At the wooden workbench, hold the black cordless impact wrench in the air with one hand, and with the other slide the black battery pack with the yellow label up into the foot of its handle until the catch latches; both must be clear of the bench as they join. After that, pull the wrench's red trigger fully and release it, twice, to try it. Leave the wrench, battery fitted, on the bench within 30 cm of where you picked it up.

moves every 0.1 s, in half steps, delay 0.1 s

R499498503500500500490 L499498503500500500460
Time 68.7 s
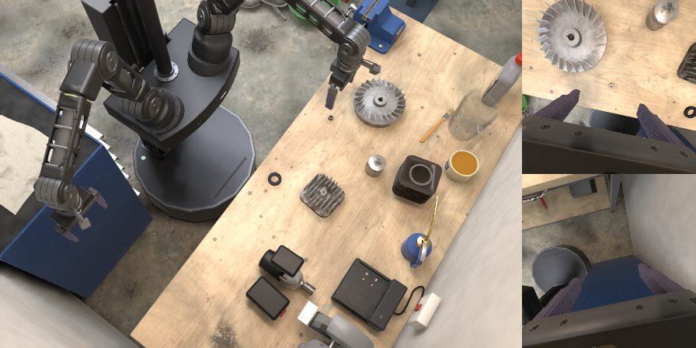C568 R383841349500600500442500418110e401759430 L568841455500600500442500418110e503767509

R504498500 L497500495497500499460
R512500497499500498500 L495500484495502496460
R525502494498500497500 L491502468491504494500
R537504488495502496500 L487504451486506490500
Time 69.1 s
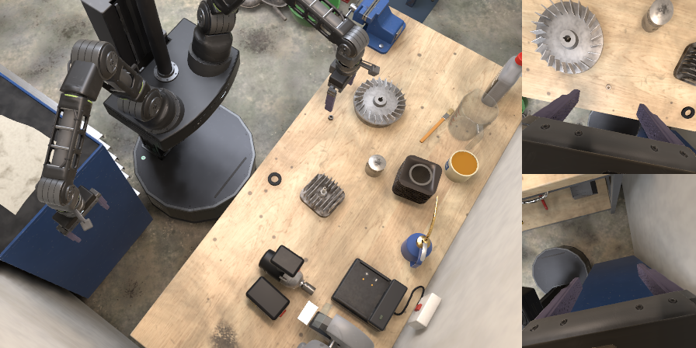C568 R385841348501600500442500418102e401759430 L568841453502600498442499419110e503767509

R553506482494502494500 L482504431480508487500
R567508478495500492500 L477504413475510483500
R575510476493502490500 L475506402473510480500
R580510472492502491500 L473506396470512479460
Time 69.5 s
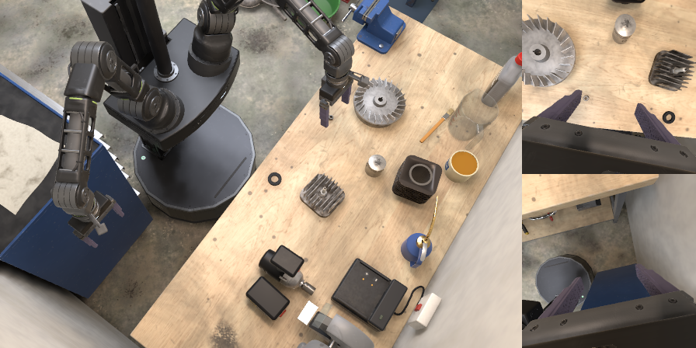C568 R398843343505600496442500419100e401759429 L564843436512598482436494423098e500765510

R581510471492502491500 L473504391470512479463
R581508471491502489500 L473504391469512477500
R581508471491502489500 L472504390467514478500
R583508473493502490500 L471504392467514478500
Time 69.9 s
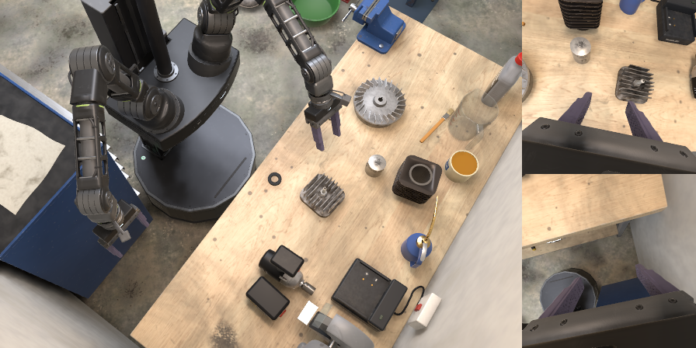C568 R416846336512599490440499420100e400760426 L558844411524588460428489432062e496764508

R583508473492502491500 L469502394470512479500
R583510473491500489500 L468502395470512479500
R583510473491500489500 L467502400467512478500
R581508474492502491500 L464502407467510478500
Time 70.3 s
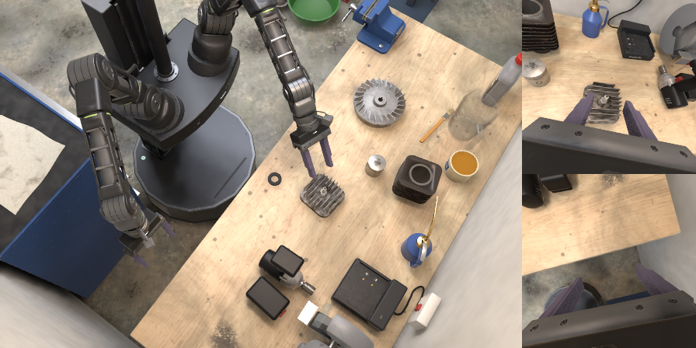C568 R435848330519597485439499421100e399761420 L551845387532572439420486442056e494765501

R585506476492502491500 L458500413469510477500
R585508476491502489500 L452500419469510477500
R583508477491502489500 L450500425469508477500
R584506479493502490500 L450498430467508478500
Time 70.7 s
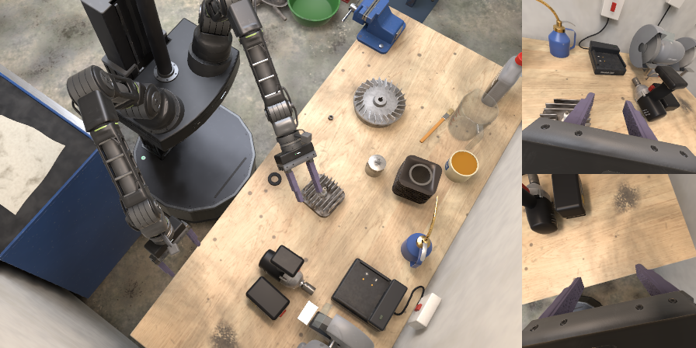C568 R453851324525594479438499422100e399764413 L541846368537550422414487451056e486768489

R584506479493502490500 L448498431466508477500e441542431
R586508478491502489500e505524456 L448500431468508476500
R584508479491502489500 L448498434469508477500
R577506479492502491500 L447498437470506479500
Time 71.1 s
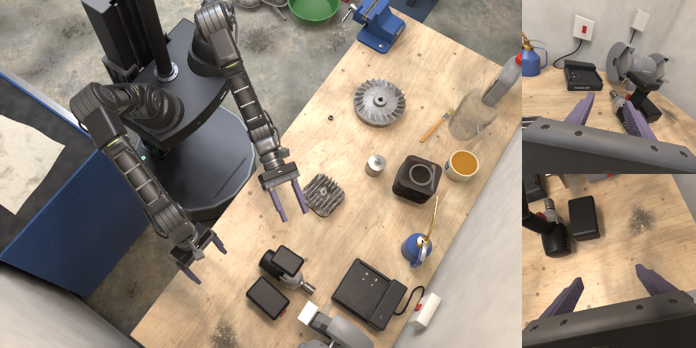C568 R472853318532591473437499423100e401769404 L530846352538524410409492459056e472777474

R570504483493500493500 L454498447474506481500
R558504486493500493500 L461498458479506485500
R542502492494502494500 L473498470484504489500
R526500495 L481498481488502493500
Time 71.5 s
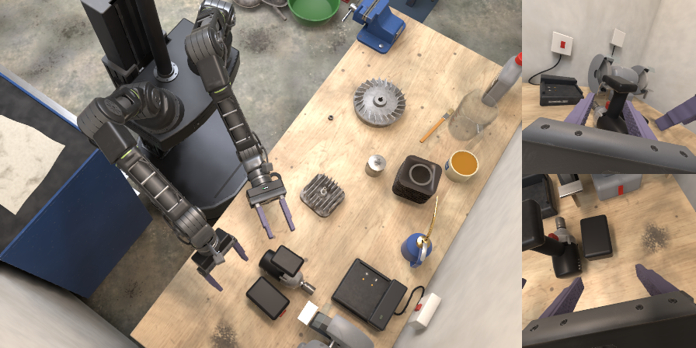C568 R487855314536588469436499423100e405774396 L521846340535503406407496465056e465789462

R513498499499500498500 L487498491493502497500
R506498501499500498500
hold
hold
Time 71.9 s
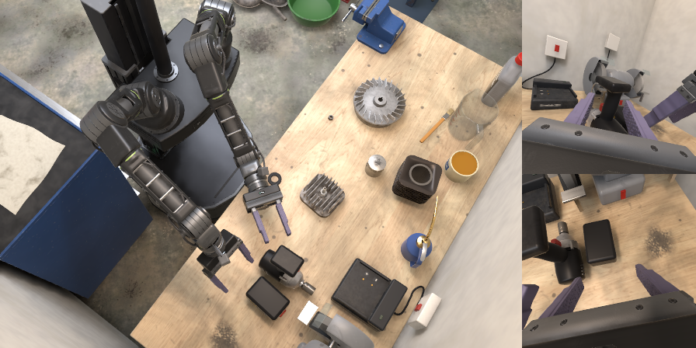C568 R490855313537587468436499424100e407775394 L519846338534498406406497466056e464793460

hold
hold
hold
R498496504 L500496504
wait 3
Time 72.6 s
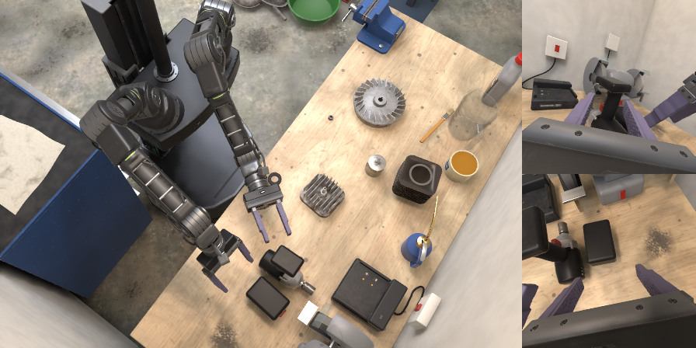C568 R489855313537587468436499424100e406775395 L519846338534498406406497466056e464793460

L500504486
L502510466497502499500
L507516445
L512514430
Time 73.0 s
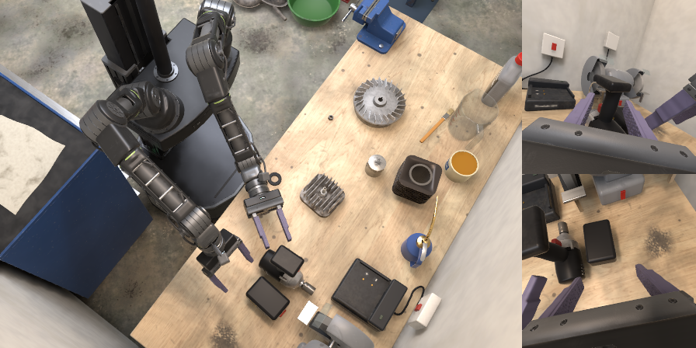C568 R489855314537587468436499424100e406775395 L519848333534497406406497466056e465797458

L517508430e524570470
L518500439e525564479
L514496460e522548486
L509496480
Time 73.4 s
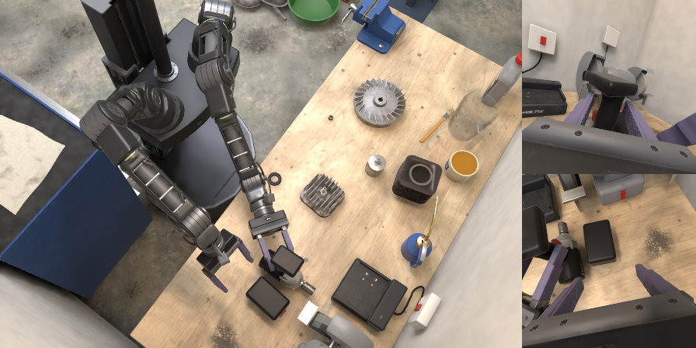C568 R489855313537587468436499424100e406775395 L523850317534497406406497466056e471811452

L503496493
hold
hold
L499498503500502500460
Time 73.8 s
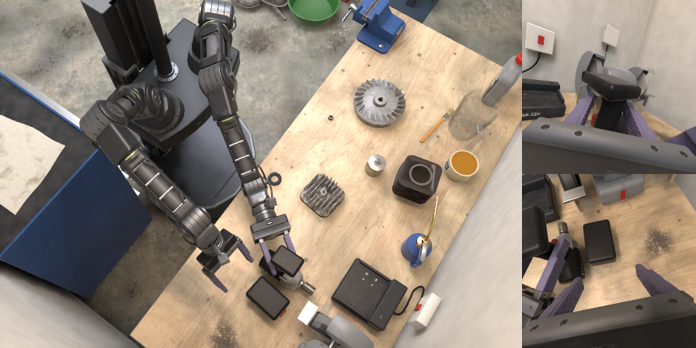C568 R489855313537587468436499424100e406775395 L524850316534497406406497467056e472815451

L499496503500502500460
L499496503500500500460
L498498504500500500460
L498498504500500500460
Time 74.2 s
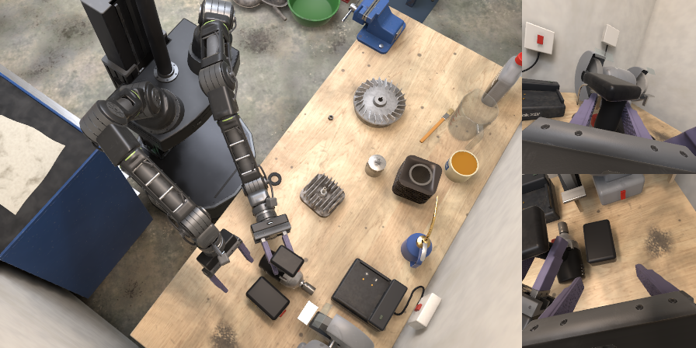C568 R489855313537587468436499424100e406775395 L524850315533498406406497467041e473814451

L499496503500500500463
hold
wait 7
L500484504
R502498503499500498500 L501472509
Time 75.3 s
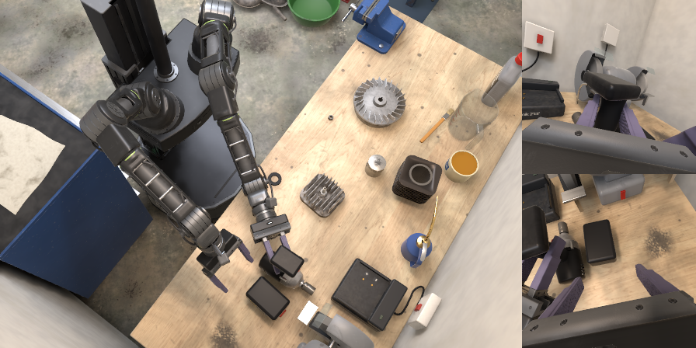C568 R489855313537587468436499424100e406775395 L524850315533498406406497467034e473814451

R507498500498500497500 L499450517
R513498499495500496500 L496430527
R525502491492502491500 L498430544498502497500
R535504484490504488500 L500436562500504496500
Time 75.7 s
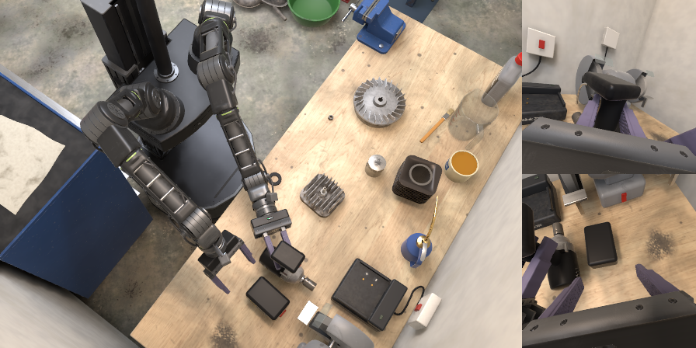C568 R491855313539586467436499424100e407775394 L524843319533500406406497467034e472806454

R541506483489504486500 L500450569500506496500
R541504483489504486500 L497466569498506497500
R531504485491502489500 L500480555e494466523
R521500491493500493500 L498480534498502497500
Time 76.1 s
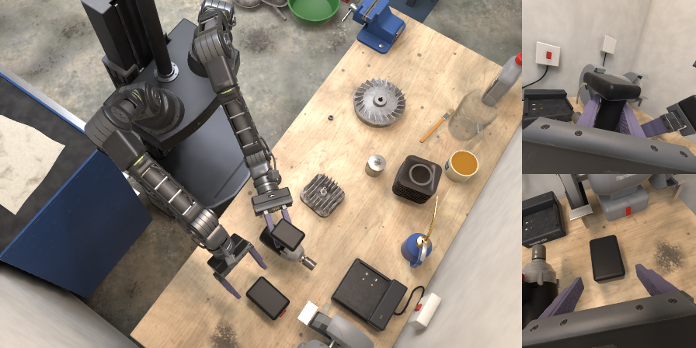C568 R500857308545579459433500426100e409777392 L524836333529502404404499471034e471789463

R508500497 L496484517
hold
L499488503
hold
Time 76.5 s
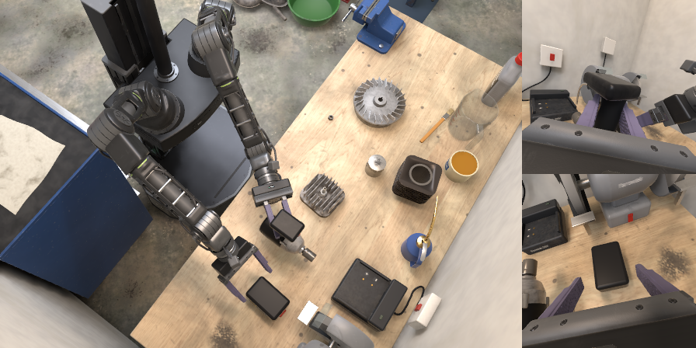C568 R503857307548576457433500426100e410778391 L523835337529501404404500471034e470787465

hold
hold
hold
L498490504
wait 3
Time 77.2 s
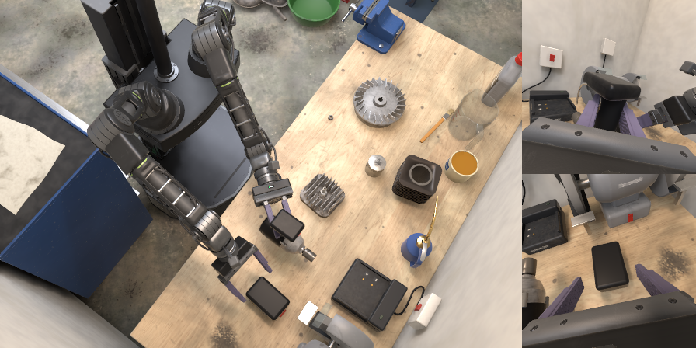C568 R503857307548576457433500426100e410778391 L523835337529501404404500471034e470786465

R508510495
R517526486
R528546477
R535558470
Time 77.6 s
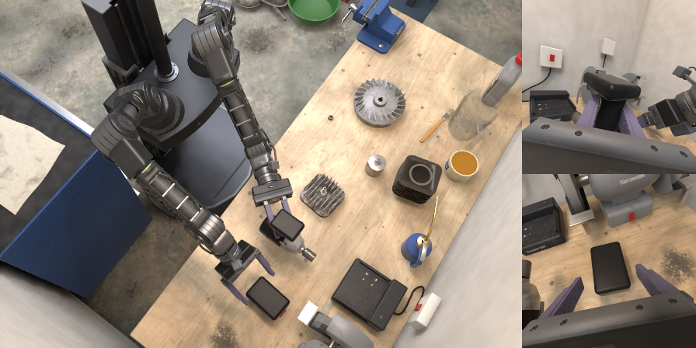C568 R505862304548577457433500426100e412781389 L523835337529501404404500471034e470786465

R537556469
R531548475499502498500
R521532484
R512516492
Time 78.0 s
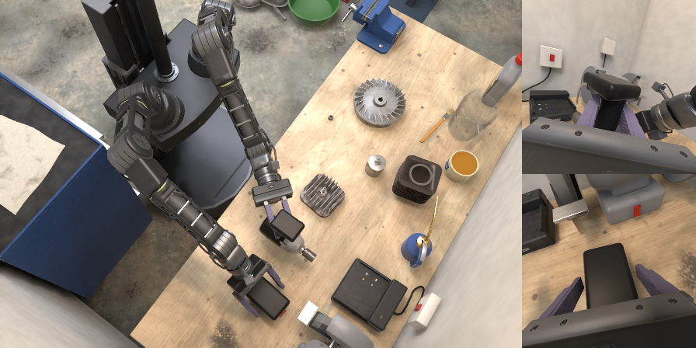C568 R513874298548577457433500426100e420791381 L523835337529501404404500471034e470786465

hold
R501498502
R499496503
R499498503500500500460
R499496503500500500460
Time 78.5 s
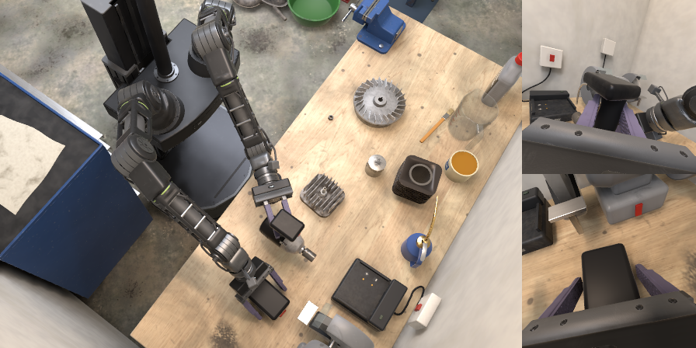C568 R514876296548576457433500426100e422793380 L523835337529501404404500471034e470786465

R499496503500500500460
R498496504
R498496504498500501460
R499496503498500501460
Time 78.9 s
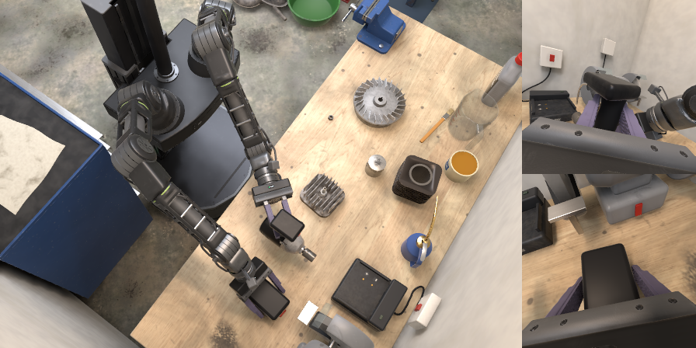C568 R514876296548576457433500426081e422793380 L523835337529501404404500471034e470786465

R500496504500500500460
R499496503500500500490
R499496503500500500490
R499496503500500500490
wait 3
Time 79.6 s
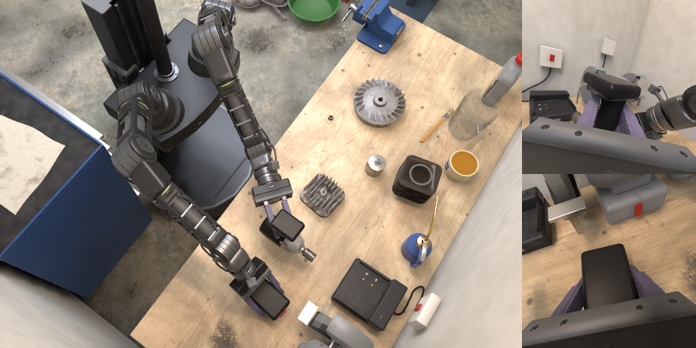C568 R514876296548576457433500426076e423793380 L523835337529501404404500471034e470786465

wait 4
R499496506
hold
hold
R500482507
R502466511
R504440514
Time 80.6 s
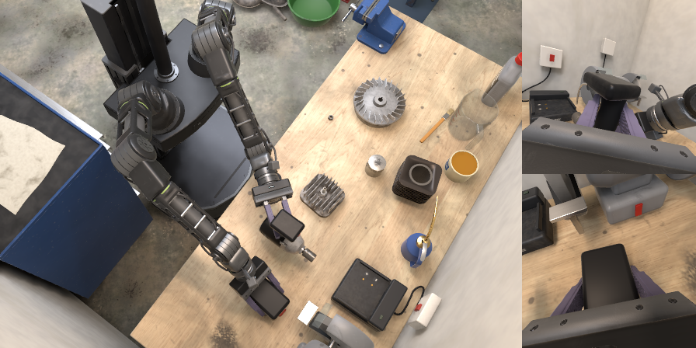C568 R514874297547577457433500426076e422793380 L523835337529501404404500471034e470786465

R506418520499498498500 L500490504
R506402525e486474516
R507398526500498500500
R511394531 L501492502
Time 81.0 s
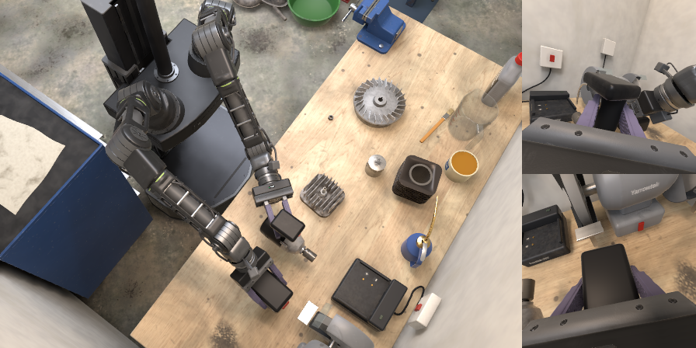C568 R516857301548577457433500425076e420787384 L524835337529501404404500471034e470786465

R514392536499498498500 L504492500
R514392541499496498500 L506492501
R514390541500496500500 L504494502
R514390541500496500500 L504492502
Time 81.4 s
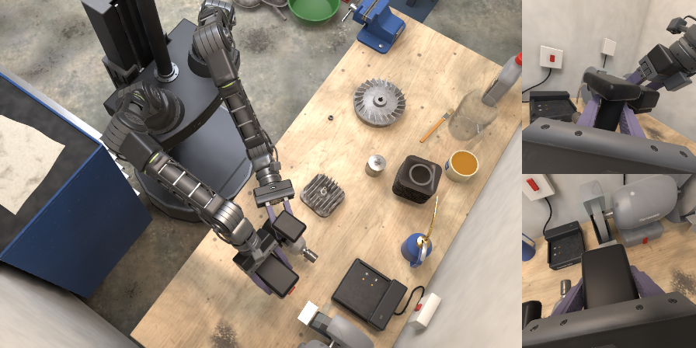C568 R519835308549576458435500424076e419780390 L525835337529501404404500471034e471787464

R515392542 L504492502
R516406547498496501500 L503492501
R519424555 L501492502
R522456564499498498500
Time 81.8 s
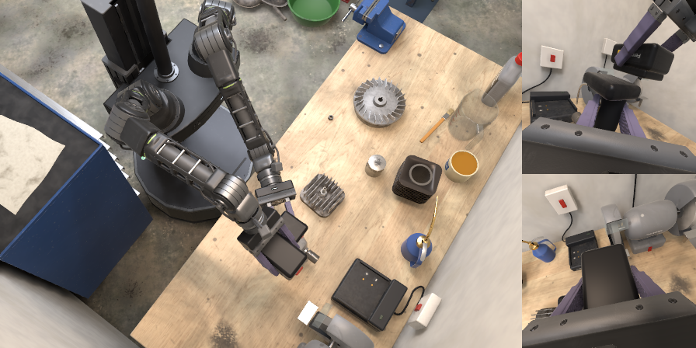C568 R522814317550577460437500422076e421776395 L526835336529501404404500471034e471787464

R525480572499496498500
R526496574
R525502567500498500500
R518504553 L499492503
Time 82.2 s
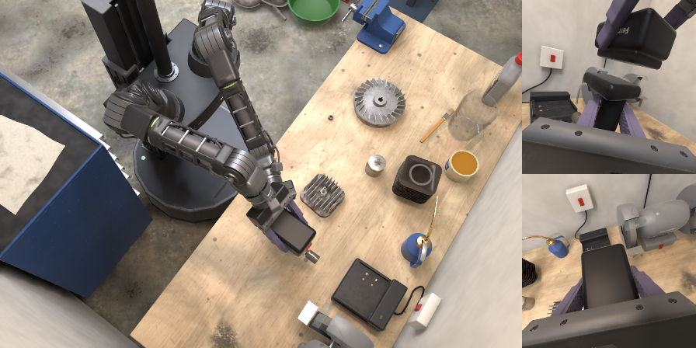C568 R528812332551576460439500421076e420771400 L526835336529501404404500471034e472787464

R508500535500498500500
R503496519
hold
hold
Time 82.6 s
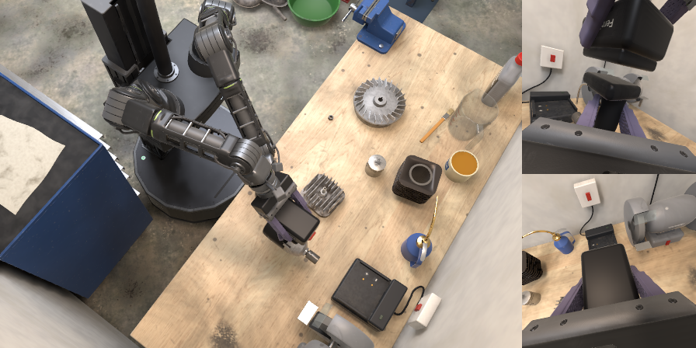C568 R530813338551576461439500420076e420770402 L526835336529501404404500471034e472788464

hold
R498506504502500499500e500508488
R498516504e500508486
R499522503503500501500e502506492
R499520506
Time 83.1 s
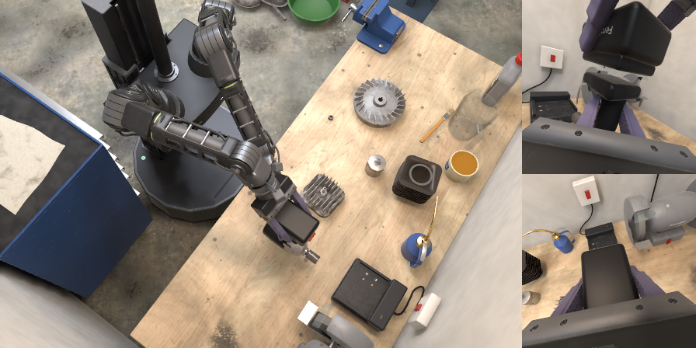C568 R530815337551577462439501420076e419771401 L526835336529501404404500471034e472788464

R498514504
R498506504
R498504504
R499500506
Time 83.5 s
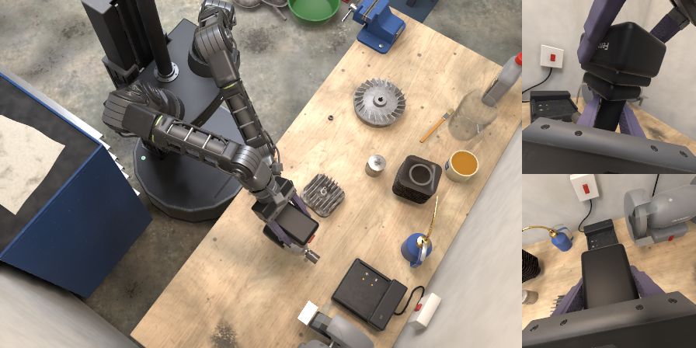C568 R530819337551577462440501420076e419771401 L526835336529502404404500471034e472788464

R498492504
R498486504
R499482506
R499480506
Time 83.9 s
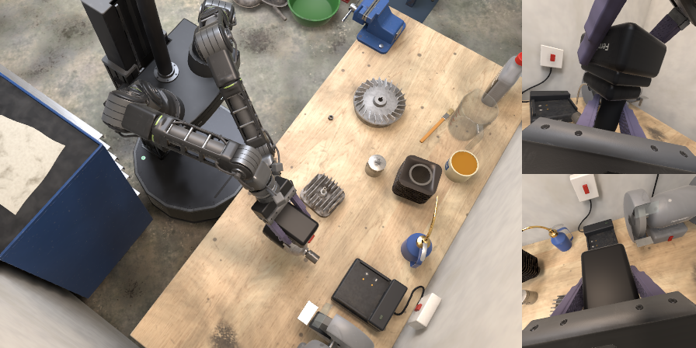C568 R530818337551577462440501420076e419771401 L526835336528501404404500472034e472787464

R499482506 L499494506496500498500
hold
hold
R499494506
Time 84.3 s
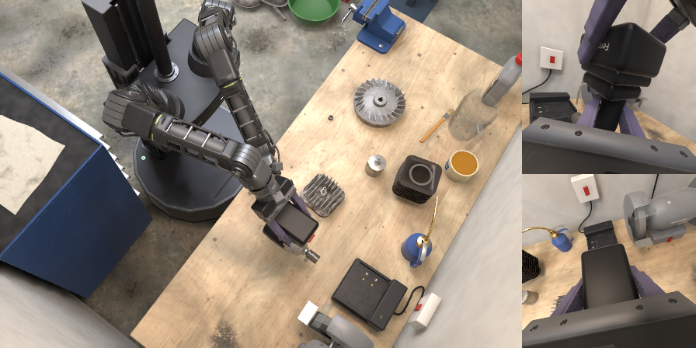C568 R530817337551577462439501420076e419771401 L526834336528501404404500472034e472787464

R500504504500500500518
hold
R498498504
hold
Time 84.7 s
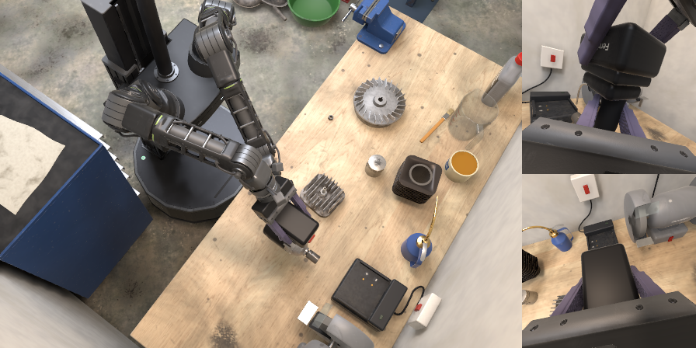C568 R531818337551577462440501420078e419771401 L526835336528501404404500472034e472788464

L498478501
hold
R498498504500500500506
R494484509
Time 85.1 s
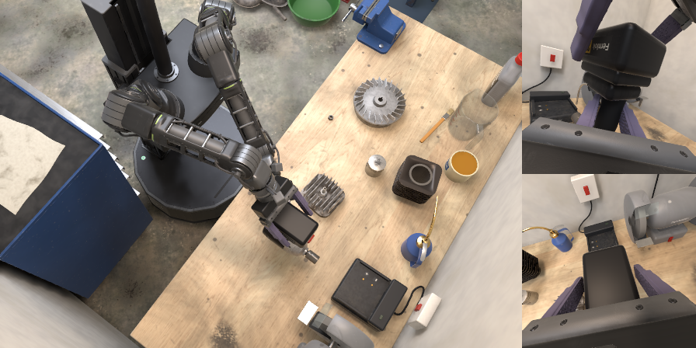C568 R530818337551577462440501420094e419771401 L526835336528501404404500472034e472788464

R489464512
R482440516 L498486504497500499500
R477426520502496499500 L498488504498502501500
R476438518504490495500 L494488506497510507500
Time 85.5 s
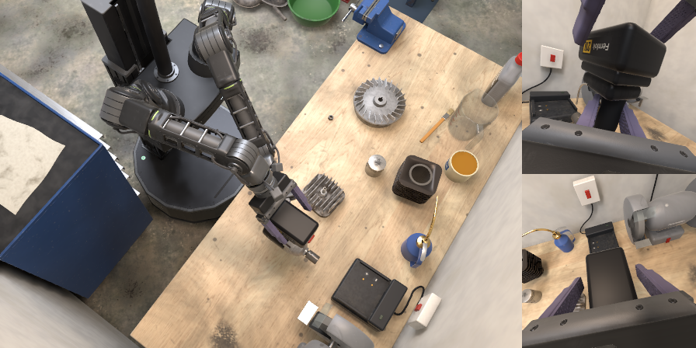C568 R528811339551577462440501420100e418769403 L526835336529501404404500471034e472788464

R478460514503482491500 L493488504496516512500
R482482509503474486500 L493488504495522518500
R483494506505468482472 L489486505492526522500
R482502505507466481500 L490486507494526523500
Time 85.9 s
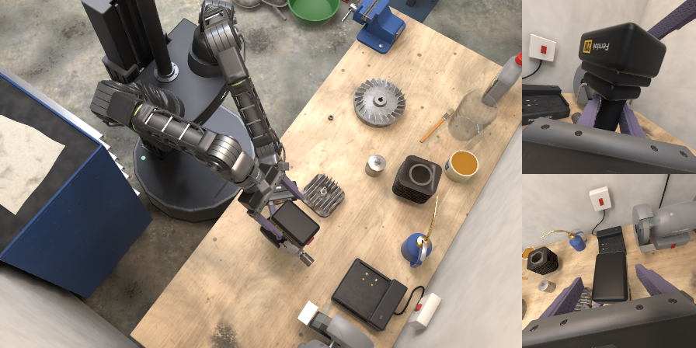C568 R524802341561574471451507413100e412767406 L524835336517502401402489483034e480786466

R480510506507466481500 L487486506494528523500
R474528505505468482500 L487484506494528523500
R469552503506468484500 L487484506494528523500
R463574502508466483500e472532456 L487484506492528524500e536528493
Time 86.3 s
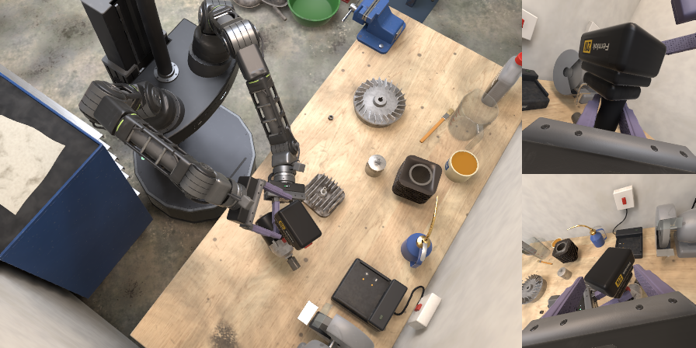C568 R519806341575566492475516405088e406768405 L522835337495501400405470504034e492788468

R458588501507466481500e468546442 L487484506493526526500
R455590500507466481500 L487486506495526525500
R459584503506468484500 L487482506492524522500
R468566502504476488500 L490484507494518516500
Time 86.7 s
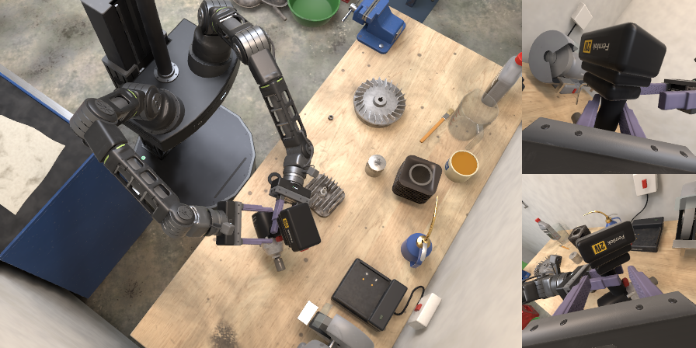C568 R511824341582555515502523403072e399776395 L519834337474496403415453524034e499794467

R478544502502484492500 L493482507494512513500
R489520505 L497484507495506508500
R496504505500498500500 L498486504
hold
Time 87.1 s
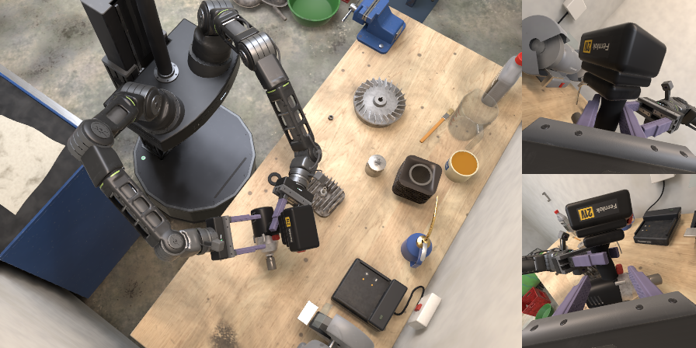C568 R506835340583549527517525405072e396785387 L518833338465491407423446534034e503799466

hold
R514506510
R531516515
R546526520502502499500 L499488503498502504500
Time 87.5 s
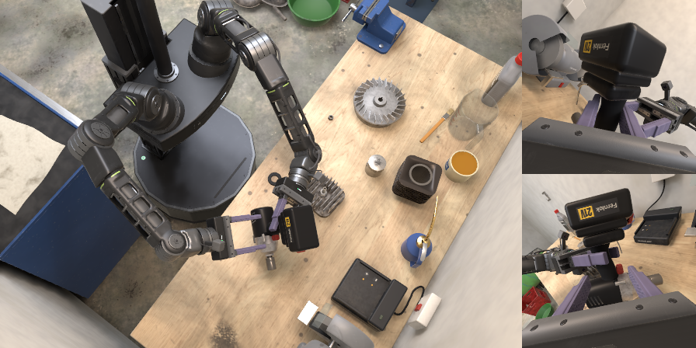C568 R507836341583549527517525405072e397785386 L518833338465491407423446534034e503799466

R550528522
R541522519
R525512513
R510504508
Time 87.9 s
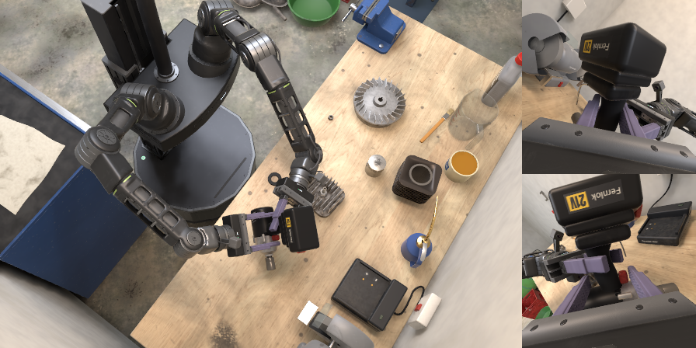C568 R517842344583548527516526405072e400789383 L518833338465491407423445534034e503799466

hold
hold
R499496503500500500460
R499498503500500500460
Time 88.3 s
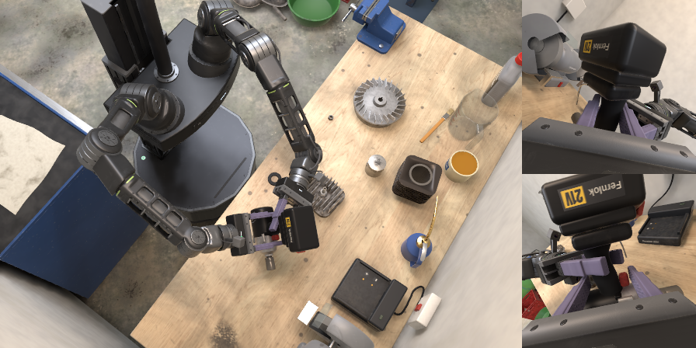C568 R519843345583548527516526405072e401789383 L518833338465491407423446534034e503799466

R498498504500500500460
hold
hold
R499496506500500500460
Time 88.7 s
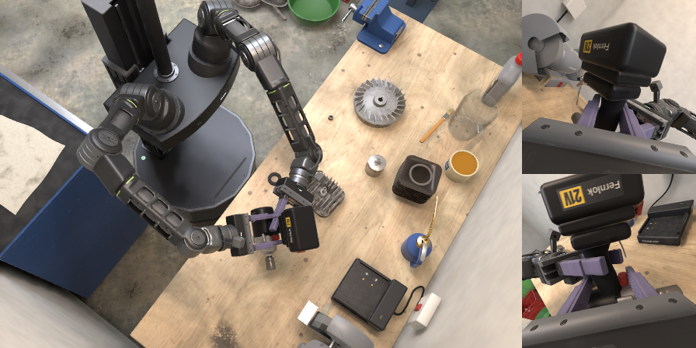C568 R519843344583548527516526405060e401789382 L518833338464491407424445534034e503799466

R499494510500498500500
R499496506
hold
hold
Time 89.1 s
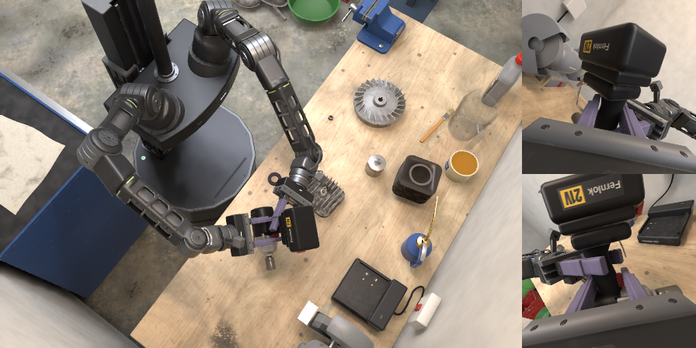C568 R519843345583548527516526405047e401789382 L518833338465491407424445534034e503799466

L498490504
hold
hold
hold
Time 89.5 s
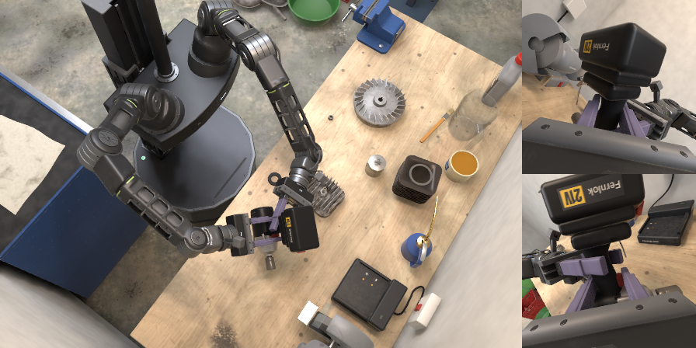C568 R519843345583548527516526405047e401789382 L518833338465491407424445534034e503799466

hold
R499496506500500500525
hold
hold
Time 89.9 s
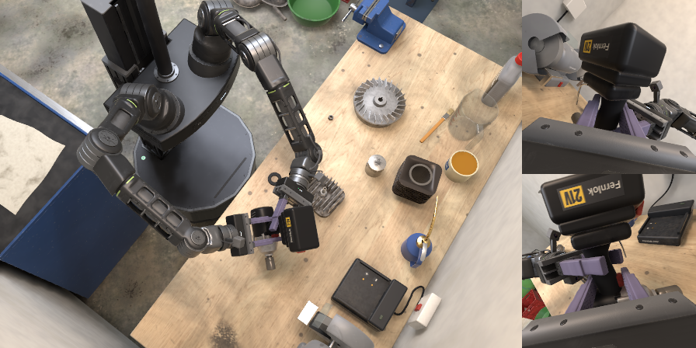C568 R519843345583548527516526405047e401789383 L518833338465491407424445534034e503799466

hold
hold
hold
R499496503500500500460
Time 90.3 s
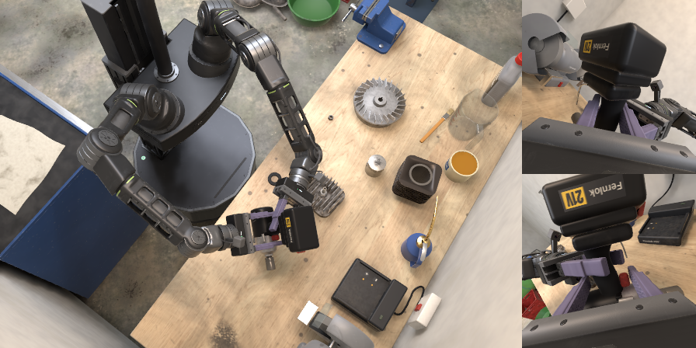C568 R519843345583548527516526405072e401789383 L518833338465491407423446534034e503799466

R499496503500500500460
R498498504500500500460
hold
hold
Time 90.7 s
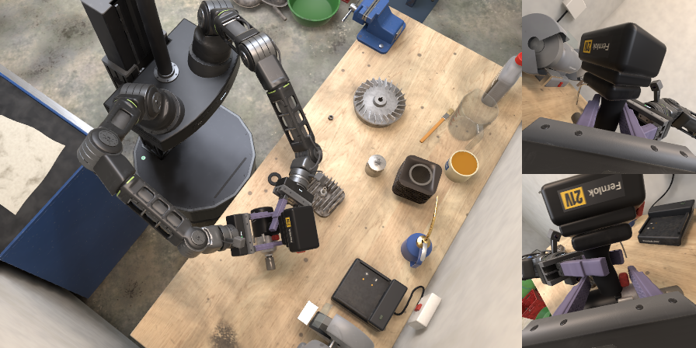C568 R519843345583548528516527405072e401789382 L518833338465491407423445534034e503799466

hold
hold
hold
R499496503499500498460
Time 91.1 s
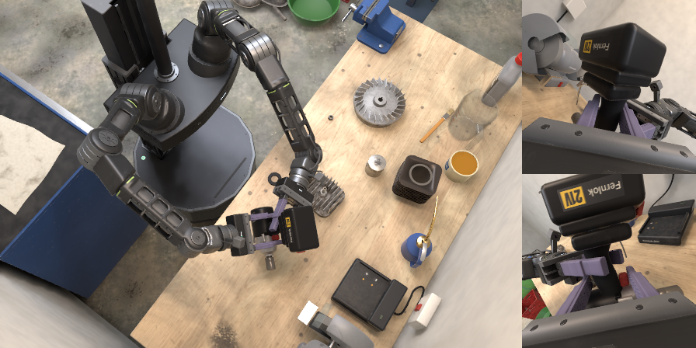C568 R519843344583548527516526405062e401789382 L518833338464491407424445534034e503799466

R500496507500500500467
R499496506500500500500
hold
R499496506
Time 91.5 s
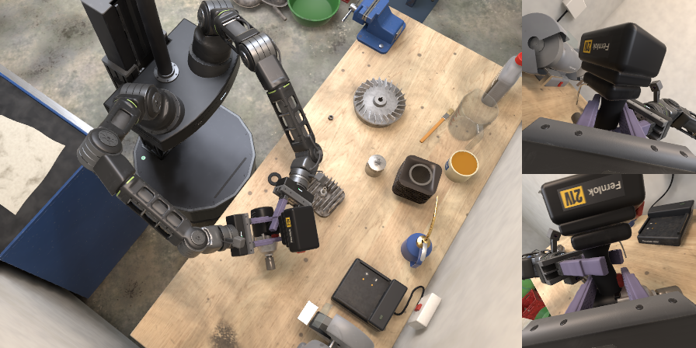C568 R519843345583548527516526405047e401789382 L518833338465491407424445534034e503799466

hold
hold
hold
hold
